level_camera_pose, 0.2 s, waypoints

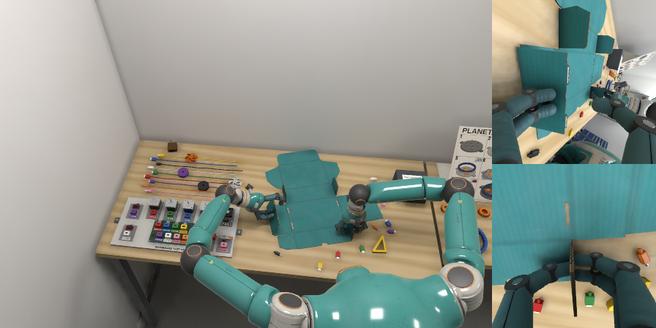R 348 1394 848, 1 100 0, 99 -1 14, 0, tips 0 -9 128, 12 6 130, -12 6 130. L 76 1327 912, 82 57 12, 56 -82 10, 47, tips 0 32 130, 12 -32 132, -12 -32 131. Base. Camera 1406, -3 76 65, 100 3 0
R587849462501600500599499514000t500500500i500500500m500500500 L519832478582557512556418510047t500500500i500500500m500500500 B500500500

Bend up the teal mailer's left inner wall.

R587850462501600500599499514000t500515488i500489495m500490495 L520832478582556513555417510048m500499501
